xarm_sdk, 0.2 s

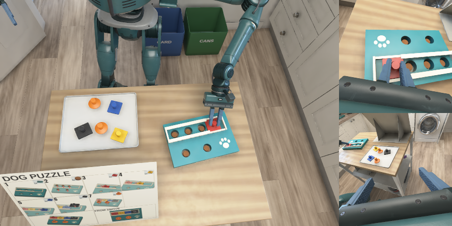R 288 -392 243, 68 53 -51, 62 -79 0, 110. L 493 448 58, 72 2 -70, 3 -100 0, 20. Base. Camera 833 237 876, -41 3 -91, -8 99 7
right.set_servo_cartesian([288.1, -392.4, 242.9, 179.8, -59.1, 38.1])
right.set_gripper_position(850)
left.set_servo_cartesian([492.8, 447.6, 58.4, 179.7, -45.8, 1.7])
left.set_gripper_position(155)
base.move(0.0, 0.0, 0.0)

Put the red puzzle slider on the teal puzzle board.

right.set_servo_cartesian([288.4, -392.0, 243.0, 179.8, -59.1, 38.1])
left.set_servo_cartesian([495.3, 439.6, 55.5, 179.6, -45.3, 1.7])
left.set_gripper_position(3)
base.move(-0.1, 0.0, 0.0)
